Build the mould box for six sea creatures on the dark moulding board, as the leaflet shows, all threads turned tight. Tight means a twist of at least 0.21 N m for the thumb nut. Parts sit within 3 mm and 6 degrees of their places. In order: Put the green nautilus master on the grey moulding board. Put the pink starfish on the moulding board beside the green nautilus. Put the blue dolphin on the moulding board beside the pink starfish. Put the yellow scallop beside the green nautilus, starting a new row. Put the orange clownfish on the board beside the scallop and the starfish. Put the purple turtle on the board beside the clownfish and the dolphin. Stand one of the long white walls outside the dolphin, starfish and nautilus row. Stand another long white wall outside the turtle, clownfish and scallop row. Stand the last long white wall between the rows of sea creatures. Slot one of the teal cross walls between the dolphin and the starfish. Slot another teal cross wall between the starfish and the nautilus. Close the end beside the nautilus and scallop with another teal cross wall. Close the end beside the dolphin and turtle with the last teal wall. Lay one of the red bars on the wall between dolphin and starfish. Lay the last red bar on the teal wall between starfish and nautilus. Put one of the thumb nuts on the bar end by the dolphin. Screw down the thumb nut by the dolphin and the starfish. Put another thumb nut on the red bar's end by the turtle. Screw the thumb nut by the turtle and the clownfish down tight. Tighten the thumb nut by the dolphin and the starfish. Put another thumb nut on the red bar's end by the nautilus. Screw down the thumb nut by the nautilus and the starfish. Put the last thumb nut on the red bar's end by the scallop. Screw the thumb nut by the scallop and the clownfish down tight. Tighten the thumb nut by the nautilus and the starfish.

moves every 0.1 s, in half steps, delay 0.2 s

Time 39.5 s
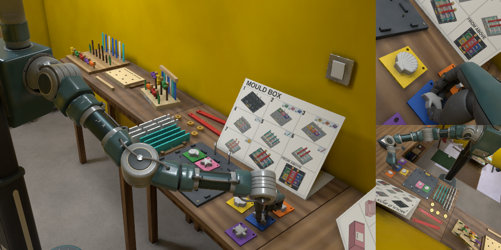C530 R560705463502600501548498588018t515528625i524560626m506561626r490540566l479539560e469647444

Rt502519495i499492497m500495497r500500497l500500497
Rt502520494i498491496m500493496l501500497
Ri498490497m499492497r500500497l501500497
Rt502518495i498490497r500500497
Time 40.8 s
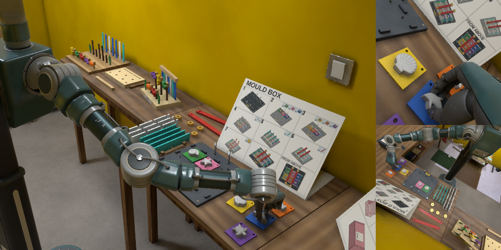C530 R560702463502600501548498588015t514529624i524559626m506560625r491541558l479540553e468646443

R437482612500506500500r500502499l500501499
R437494619502506501500
R437498622502506501500
R438498620503508499500e491508499
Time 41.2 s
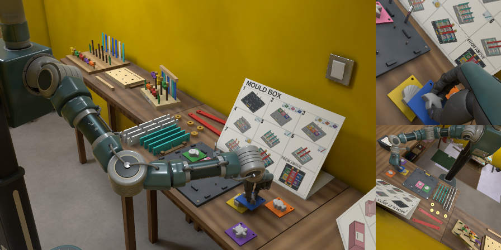C530 R551696479502600500551499586015t514529624i524559626m506560625r490542556l478541551e461649437

R437498619501508498500
R441502605502506501500
R453506585502504501500
R470512554
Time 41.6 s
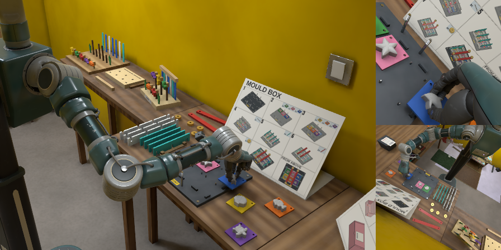C530 R539696503502600501555498584015t514529624i524559626m506560625r490543555l478542550e458651436

R485512526
R494510505
hold
hold
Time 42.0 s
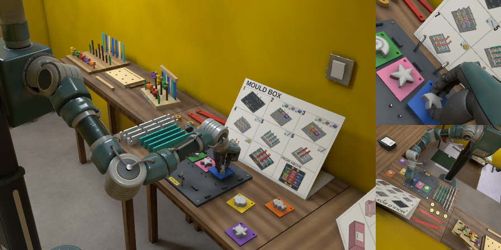C530 R532698516501600501556498583015t514529624i524559626m506560625r490543555l478542550e459652438

hold
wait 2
R500498500
hold
hold
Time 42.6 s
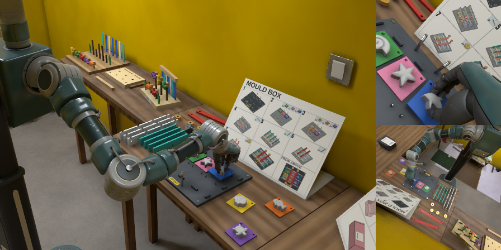C530 R532699515501600502556498583015t514529624i524559626m506560625r490543555l478542550e459653438

Rt504518494i498490496
hold
hold
R497502498501502498500
